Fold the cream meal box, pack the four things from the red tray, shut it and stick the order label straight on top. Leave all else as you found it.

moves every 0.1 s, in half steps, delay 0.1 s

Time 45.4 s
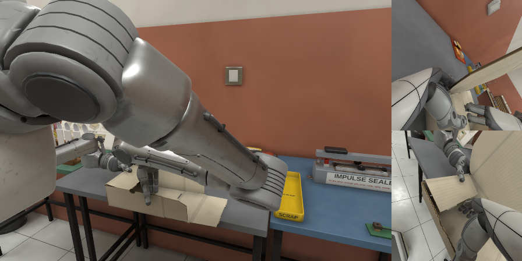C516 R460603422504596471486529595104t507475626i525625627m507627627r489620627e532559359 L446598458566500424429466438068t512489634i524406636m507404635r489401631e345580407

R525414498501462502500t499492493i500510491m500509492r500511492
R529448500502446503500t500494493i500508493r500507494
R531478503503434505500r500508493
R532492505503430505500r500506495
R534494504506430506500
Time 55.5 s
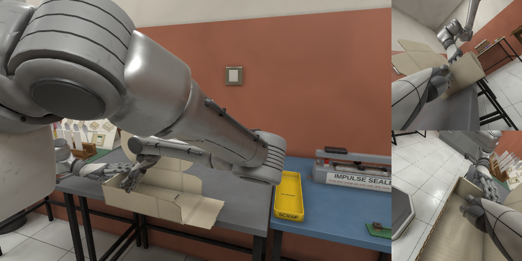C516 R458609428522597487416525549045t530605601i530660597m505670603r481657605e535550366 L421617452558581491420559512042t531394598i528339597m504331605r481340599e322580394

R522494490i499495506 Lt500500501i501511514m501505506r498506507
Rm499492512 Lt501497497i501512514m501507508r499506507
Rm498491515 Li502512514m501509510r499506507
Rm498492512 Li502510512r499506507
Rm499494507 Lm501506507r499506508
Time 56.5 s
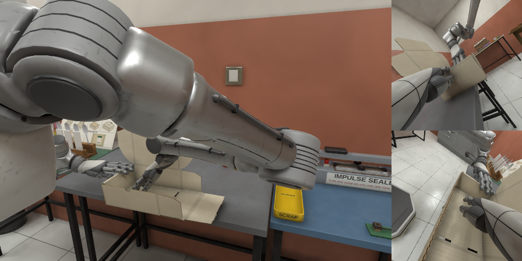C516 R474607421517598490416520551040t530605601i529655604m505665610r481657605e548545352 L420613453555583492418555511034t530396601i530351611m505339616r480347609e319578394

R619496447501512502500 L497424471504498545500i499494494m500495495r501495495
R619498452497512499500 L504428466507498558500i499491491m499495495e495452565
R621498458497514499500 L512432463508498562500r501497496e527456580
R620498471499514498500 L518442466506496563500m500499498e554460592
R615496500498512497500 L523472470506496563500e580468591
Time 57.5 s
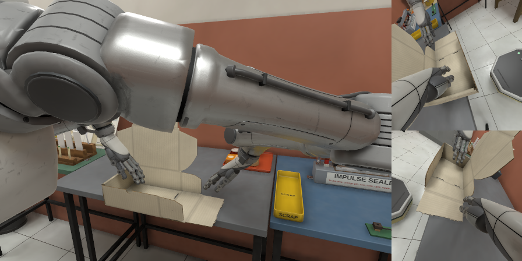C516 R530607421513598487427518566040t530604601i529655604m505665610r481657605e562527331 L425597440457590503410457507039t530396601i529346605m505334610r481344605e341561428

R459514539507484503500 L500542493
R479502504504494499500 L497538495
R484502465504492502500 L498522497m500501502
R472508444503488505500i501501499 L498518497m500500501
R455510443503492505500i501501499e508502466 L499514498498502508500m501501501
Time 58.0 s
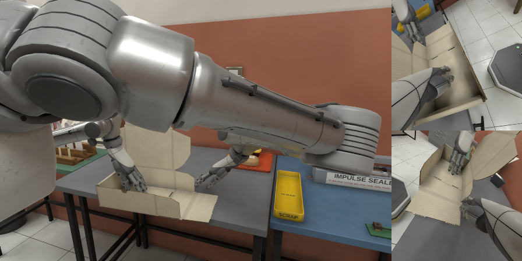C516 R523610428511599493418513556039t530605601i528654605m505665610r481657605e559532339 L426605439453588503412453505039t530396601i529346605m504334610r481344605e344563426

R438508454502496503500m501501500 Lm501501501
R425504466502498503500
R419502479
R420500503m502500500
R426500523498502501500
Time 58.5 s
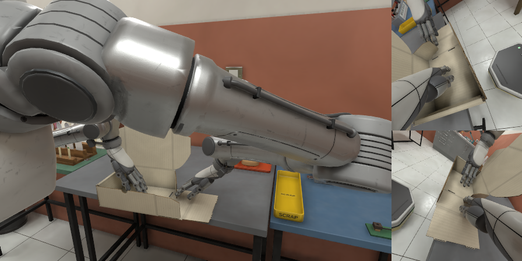C516 R506612418508600496416509553040t530605601i529655604m504665610r481657605e559535332 L426605440454589504411454505039t530396601i529346605m505335610r481344605e343563426

R439500535498504501500m502500500 Lm501500501
R455500537501504502500m501501499
R474498522
R500498500
R541498468500498500500m499500500 Lm500499499
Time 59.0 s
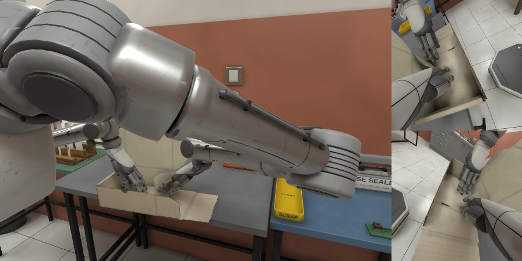C516 R491612425507600495417508555040t530605601i529655604m506666610r481655606e553542341 L426605440455589504411454505039t530396601i529346605m505334611r481344605e343563426

R574498441501496502500
R587496428502496503500
R587496421502498503500
R584496413502502503500 Lm500499499
R576496404501504504500 Lm501500499
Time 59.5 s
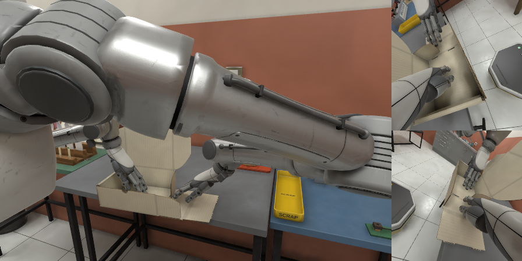C516 R509611410505600497416506553040t530605601i529655604m505666610r481657605e562532324 L426606439454589504411454505040t530396601i529346605m504333609r481344605e343563426

R550498390501502504500 Lm501500499
R521498383 Lm501501499
R485500390498498497500 Lm501501500
R451502412496496493500 Lm501499498
R425504459494492494500 Lm501499497
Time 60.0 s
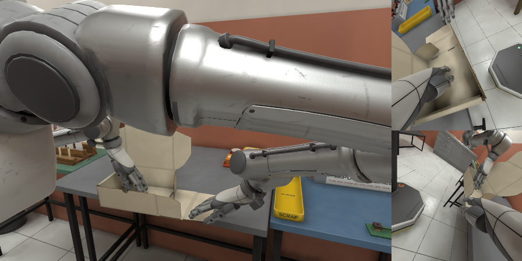C516 R519611381504600499416504554040t530605601i529655604m505666610r481657605e565516299 L427605439454589504411454505039t530396601i529346605m504335611r481344605e343563426

R422504509495490496500 Lm501498496
R458504557496488498500 Lm502498495
R494502585499488498500 Lm502497494
R501500595500488500500 Lm502496493
R491500595500488500500 Lm501499497
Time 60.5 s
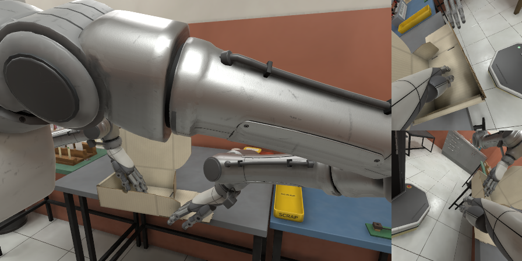C516 R506612385508600496412509546040t530604601i529655604m505666610r481657605e564526307 L426606440454589504412454505040t530396601i529346605m505333607r481344605e343563426

R476498590500488500500
R461496579500490500500 Lm501502502
R447498557502494499500 Lm501502504
R434498534e479528552 Lm502503505
R430498518e481528539 Lm501503505
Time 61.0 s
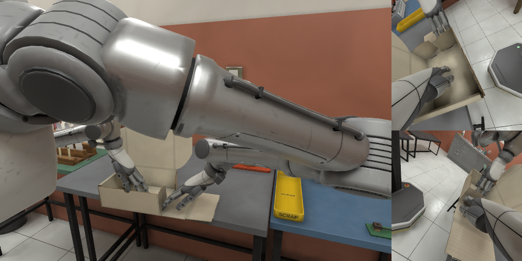C516 R499612408508600496407509537039t530604601i529654605m505664612r481657605e560536329 L426606440453588504412453505041t530396601i529346605m505330603r481344605e344563426

R437498506 Lm502504506
R463498498i502502498
R499500496501500502500i502502498 Lm502505507
R553500489502502503500 Lm502507509
R594500479503506505500
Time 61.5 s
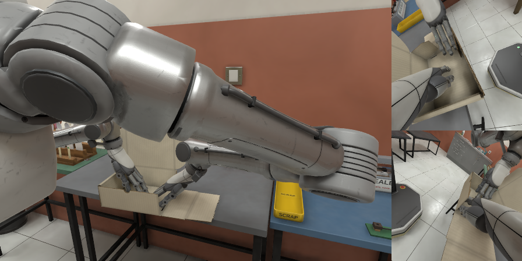C516 R488612410508600497408509537040t530604601i528656604m505666610r481657605e556540335 L426606440453588503412453505041t530396601i529346605m505330604r481344605e344563426

R600504452507518510500 Lm501507509
R585510422509530518500i500499501 Lm501507509
R557518387514546522500
R529520377515552523500
R509510420510532515500 Lm502507508
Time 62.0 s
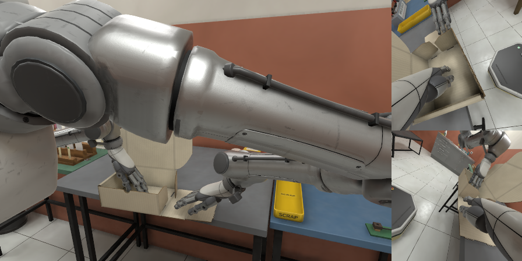C516 R510614394495600504419494558040t530605601i529655604m505666610r481657605e563528306 L427606440454589504412453505041t530396601i529346605m504332606r481344605e344563426

R499502474 Lm502508509
Lm504508510
Lm504509510
Lm502510511
hold
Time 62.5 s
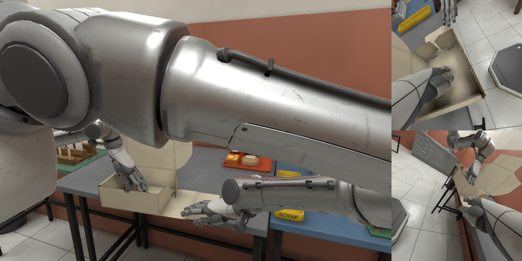C516 R511616384489599510428486568040t530604601i529655604m505666610r481657605e562525294 L427606440454589504412454505041t530396601i529346605m505332607r481344605e344563426

R498498497
R496498498 Lm502510511
Lm502511511
Lm502511512
hold
Lm502512512
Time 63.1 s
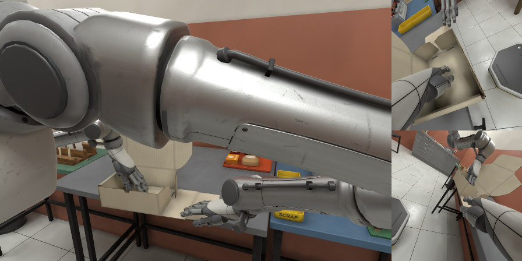C516 R511616384490599510428486568040t530604601i529655604m505666610r481657605e562525293 L427606440454589504411454505040t530396601i529346605m505333608r481344605e344563426

R492516477509512506500
R486542442520530516500e461540406
R475564430525538519500e433574377 Lm502512512
R467584450524536515500
R463582484517526511500 Lm502512513
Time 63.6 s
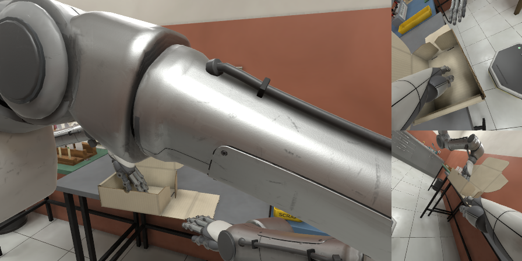C516 R507626374482595526446469578040t530604601i529655604m505666610r481657605e555534277 L427605439454589504411454505040t530396601i529346605m504333609r481344605e344563426

R464554522508516504500
R466526547 Lm503513513
R471508553502502499500
R478490546502498499500
R489472534499494498500 Lm502513513
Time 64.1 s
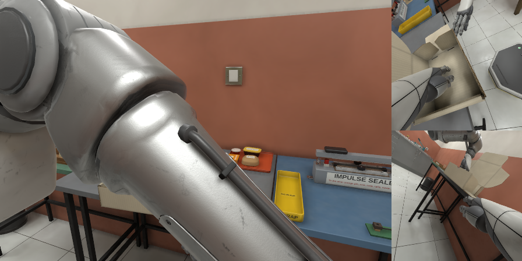C516 R498636383482593533455462581040t530604601i529655604m505666610r481657605e538558271 L427605440454589504411454505040t530396601i529346605m505334609r481344605e344563426

R499458524496490498500
R510444527495482496500
R522438536494472494500e598408593
R531434554490462492500e606384631 Lm503514513
R535430568488456489500e584392641
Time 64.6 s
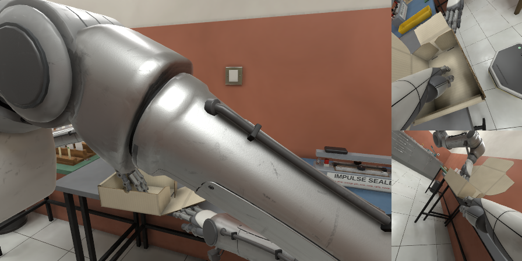C516 R501624391481595525440468573038t530604601i530654606m505663613r481657605e550548284 L427605439454589504411454505040t530396601i529346605m504334609r481344605e344563426

R528420578488452489500i498502497m499503497e551422632
R514410579489450491500i497504496m500505493 Lm507513512
R501412574492454491500m500502497 Lm507512512
R489424563495464496500i499503497m500502497
R478444550501480504500i500501499 Lm508512511
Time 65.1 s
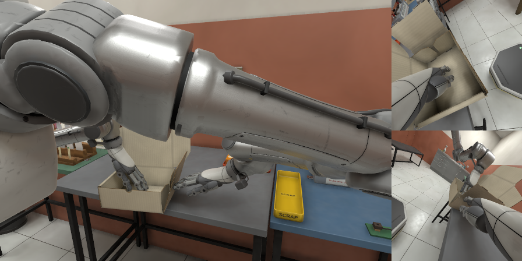C516 R507604410484598509411482543039t530604601i528656604m504664612r481657605e563530317 L427605440455589504411455504039t530396601i529346605m502336611r481344605e343563426

R468466543504496514500i500499500 Lm508511511
R459490537509504521500i501499501 Lm508511510
R452512537512508526500m501502498 Lm509510510
R446536538514510529500m501502498 L492512496
R449552536515510531500m500502497 Lm509510509
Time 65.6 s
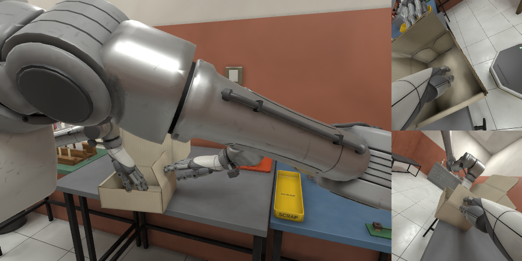C516 R496600422468593515415464540040t530604601i529655604m505665610r481657605e560537326 L427605440455589504411455504039t530396601i529346605m503336612r481344605e343563426

R458562530515512526500m499501498 Lm509510509
R469562523511510519500m498500500e453572505
R484552513506506508500m498498503 Lm509509509
R493536504m499497504 Lm510509509
Ri498497504m499499502 Lm510509509
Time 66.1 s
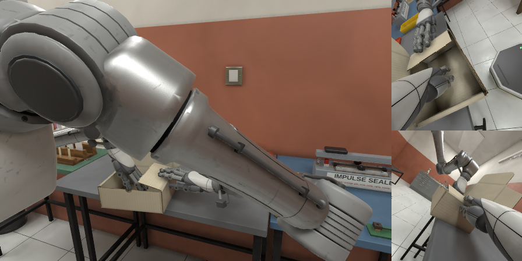C516 R487614429451583528427444540043t530604601i531658601m505668606r481658604e548557327 L427605440455589504411454503039t530396601i529346605m504335611r481344605e343563426

R500508500i497497504m499498503r500498503 Lm510509509
Ri497497504m499498503r500497503 Lm510509509
Lm510509508
Ri498497504
Rm499499501r500497504
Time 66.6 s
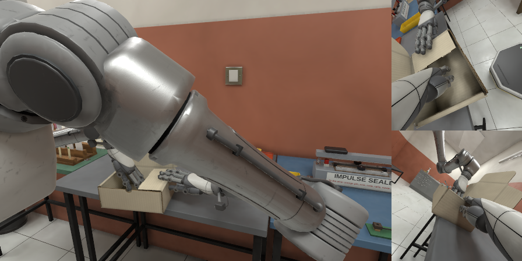C516 R487615429452583528427444540041t530605601i529657602m505667609r481658603e547559327 L427605440454589504411454503039t530396601i529346605m504335611r481344605e343563426

Ri498497503
Rr500496505 L493508493496504512500
R502504499i498497503m500498502 L484478487496492512500
Ri498495505m500498502 L475438481497480509500e494468528
Ri498495505m500498502r500496505 L472414483499482498500m501501501e473454532
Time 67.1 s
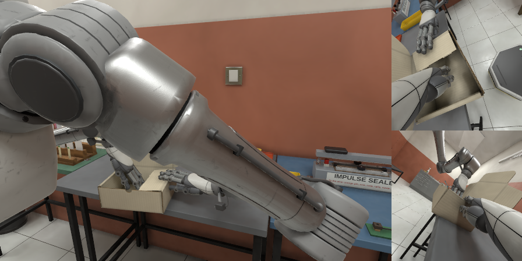C516 R487615429452583528427444540040t530605601i529656604m504666610r481658604e547559327 L425602438452588500412452499035t530396601i529346605m513342617r481344605e343563426

Rr500496505 L474416486499494484500m493493494
R499502498497500499500i498495504m500501499 L493442493497510471500m492492493
Ri498497503r499496504 L516470499498524461500m494494494
Ri499498503 L534506501499522469500m497498497
Rt500501499r500498502 L539538501501512483500
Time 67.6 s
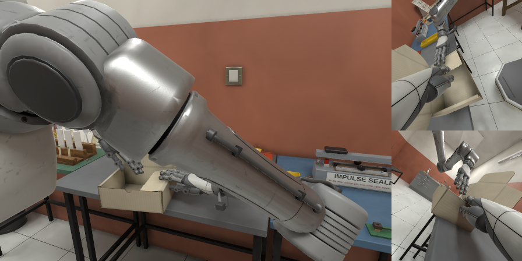C516 R487614429451583528428444540039t530604602i528653606m504665610r481656606e547559327 L425587436474597501403474504039t530396601i529346605m506335611r481344605e332558427

Rr500497503 L534556497500506493500
L526556495
R501504497i499498502 L524554493
R501502497498500497500i500499501r499498502 L528550491
R501494512498492497500t500499501 L529544490501496502500m500499500
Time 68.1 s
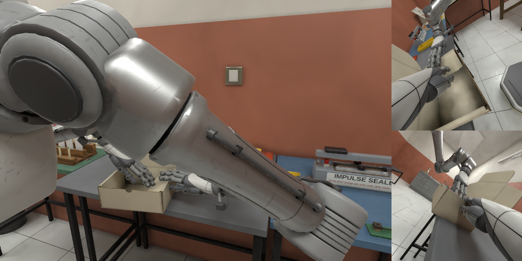C516 R487615429451583528428444540038t530605601i528653607m504666610r481655606e547559327 L434602436479598501403479508039t530396601i529346605m504335610r481344605e336564423

R502482528498484497500i501500500 L527536487502494506500
R501482526499486498500i501501499r499500500 L528524488500496507500
R495490511t500501498i501502497r500502498 L528512491
R491496501i500502498 L528502491m501501500
R487498499t501503496i500502498r501502498 L531504489m501497497
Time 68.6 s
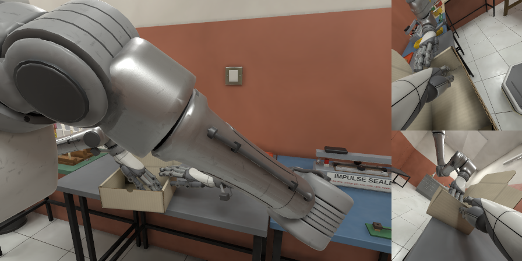C516 R487612433450583523424445534042t530602604i529654606m504666610r480655606e546558334 L442609434476597501403476504036t530396601i529346605m503341618r481344605e345569421

Rt501505494 L534506490i500499499m502492492
R486502500t502506493 L535508491m503490490
Rt502507492 L526506492m503489488r500500501
R488498501 Lm503489488
Rt501504495 Li501492491m503487486r500497497
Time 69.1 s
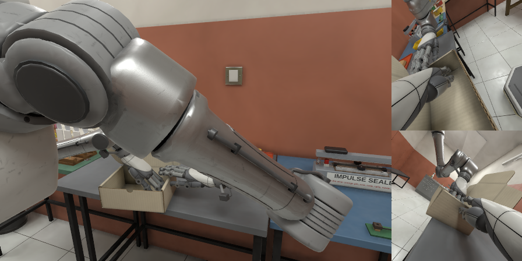C516 R487612433449583523425444534043t530601605i529655604m504666610r481657605e545558334 L448610432476597501403476504032t530396601i528351610m504345620r481346608e351570421

Rt502506493 L507498496500502500500i501491490m503486485r500498498
Li501491489m503484483r501498497
L508496494i501491489m503483482r500498497
Rt502508490 Li501491488m503483481r500497496
R487510499t502509489 L508496494m503483479r500497496
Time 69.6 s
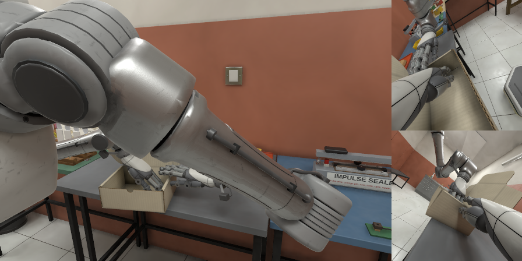C516 R487612433448582523425443534043t529601605i529655604m504666610r481657605e545558334 L447610432476597501403476503033t530396601i528349608m504343620r481346609e351570421

R487520499 L506496494m503482478
R487524499t502508490 L502496496i501492491m503482477
R486526497 L502496496i501492491m504482476
R486530497t501503495 L503494498m503482475r499497497
R488532496t500501498i500498502r500498502 L503494498i501493491m503482474
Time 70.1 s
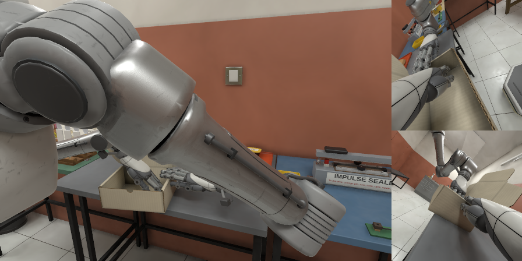C516 R488616433447581524426442534036t532610595i529657602m504667609r481659602e543561334 L446610432474597501403474503037t530396601i529345605m505339616r482346608e350570421

R488530496t500499501m500498502r499496504 Lm503482474r499497496
R488526496t500499500i499496505m500496504r499496505 L506494498m503483474
R491524494t499498503m500496505r499494508 L494490499m503483474r500500499
R494522494t499497505i499495506m500497504 L478486503m502483473r500501501
R498518494t499496506i499494508r499492510 L467484505
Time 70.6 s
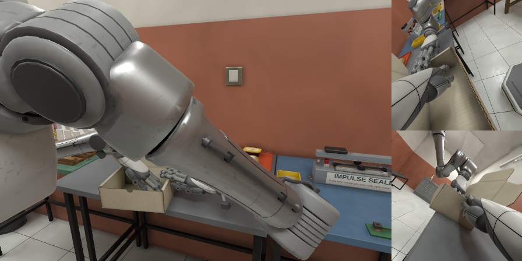C516 R488617434446580524427440533037t532611591i530660598m505669606r482661599e541563335 L444610433474596501404474503043t530396601i530340597m506332608r481343605e349570421

R503518493t498495508i499494508m499496506r498492510e511486505 L466486506i499504506m501490482
Ri499494509m499495506r499491511 L474492505i499506508
Rt498493509i500493509m500493508r499490511 L488498503m499505508
Rt499497503i500491511m500494508r499489512 L497498502m498509515
Ri500488514m501493508r500490511 Lm498511516
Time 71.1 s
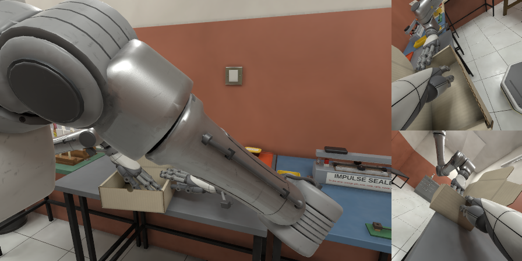C516 R488617433447581525426442533043t530605601i529659599m504667608r480659602e543561335 L438608434476597501403476504044t530396601i529345604m507325598r481344605e342568421

Lm499506508
Ri500489513m501494507r500490511
Rt500501500i500488513m501494507 Lm500501500
L498498504m500501500
Ri500489512 Lm500501500
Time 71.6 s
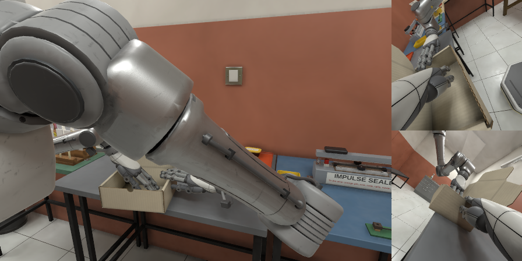C516 R488616434447581525426441532041t530604601i529657603m504666610r481657605e543561335 L438608434476597501403476504038t530396601i529345604m505338615r481344605e342568421

Ri500488512r500491510 L498500501m500495494
Rm501495505
hold
Rr500491509
Rm501497503 Lm500501500
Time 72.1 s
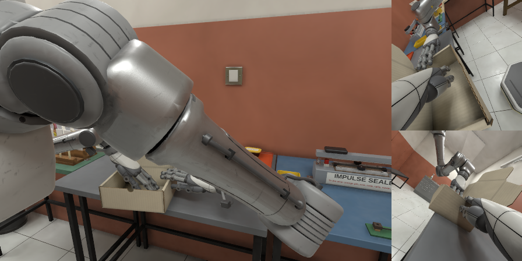C516 R488616434447581525426441533039t530604601i529654605m505664612r481657605e543561335 L438608434476597501403476504038t530396601i529345604m505337614r481344605e341568421

R501520494 L488486503499498498500
R502506496m501498502r500491509 L459458510500492493500m500501500e457492493
R503492498493498490500 L435444517499490481500m499494493
R502480499494498492500r500493507 L422452523500492464500
R503478501m500503497r500495505 L420468527500494450500
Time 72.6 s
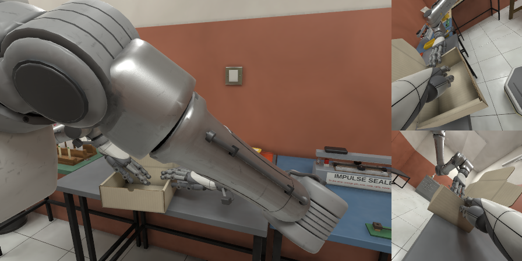C516 R489614434448582524424443533035t530604601i529649611m505662614r481651611e544559335 L429600437487599500401487499037t530396601i529345604m505339616r481344605e332567419

R502486499498498497500i499495505m499504496 L422488530501494440500m500496495
Ri500505496r500505495 L429512530501494437500m500501500e390494396
R499500498499500498500i500510490r500508492 L436540530503494436500e419498403
Ri500510490 L451562528504492445500m500496495
Ri500506494 L471574522503492462500
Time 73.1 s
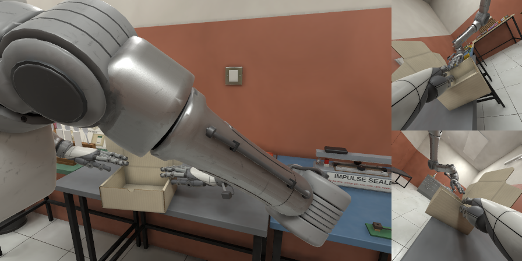C516 R489612434450584522423445533038t530605601i529651609m505666610r481654608e546557335 L412602445542591502409542495036t530396601i529345604m504341618r481344605e300564395

R499500498 L497562509503496479500
R494500499r500501499 L521532498
R496498508500502500500i500502498 L528508503500500500500m500501500
R503498527499506498500 L521498524499500503500
R512498547497510495500 L514496551501502504500m500496495
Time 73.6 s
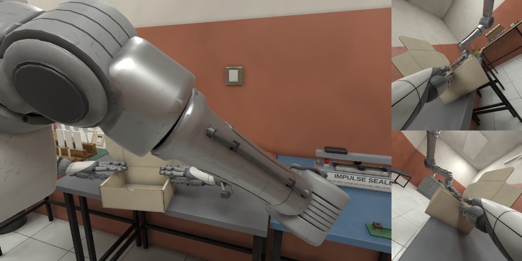C516 R488612435450584522423445534040t530605601i529656604m505666610r481657605e545557336 L415612448554584504416554494037t530396602i529345604m504339616r481344605e302569389

R517498565496512493500e491488552 L519498572499504506500
R521496575496514493500e487486559 L522498584499504506500t500499499
R522496577497516492500e484486559 L524496587500502507500
R521496575497516492500e481486558 L523496588501502509500
R520496573497516492500e479486559 L523496585501504509500m500501500
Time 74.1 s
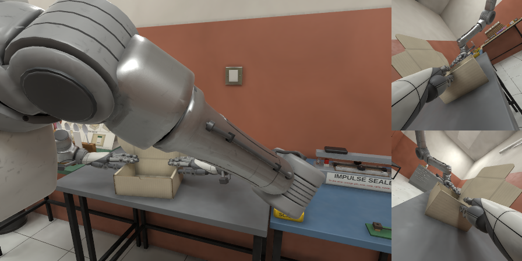C516 R494611454457587524426451545040t530605601i529656604m505666610r481657605e542555349 L420612469550586502414550496038t530395601i529345604m504337614r481344605e313568405

R521496575497516492500e476484562 L523496585500504507500
R521496575497516492500e471482565 L523496588500502507500t500501500m500496495
R518496570497514492500 L523496588501502509500
R513496556497512492500 L522496584503502508500t500501500
R509496535498508494500 L521496575503502508500t500501501
